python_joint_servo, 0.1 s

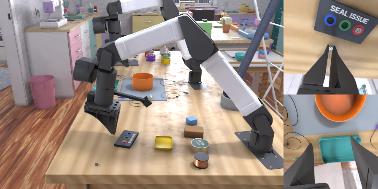R joints 0 27 72 83 89 2, 397 -296 118, -4 2 -100, 4 100 2, 75. L joints 17 41 69 59 90 0, 485 168 25, 17 -5 -98, 29 96 0, 9. Camera 503 937 449, -13 -92 -37, -99 14 -1
right.servo_j([-0.002, 0.466, 1.265, 1.447, 1.552, 0.040])
right.gripper.move(0.075)
left.servo_j([0.301, 0.723, 1.208, 1.033, 1.569, 0.002])
left.gripper.move(0.009)

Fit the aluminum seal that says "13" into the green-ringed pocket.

left.servo_j([0.294, 0.713, 1.170, 1.154, 1.564, -0.012])
left.gripper.move(0.004)
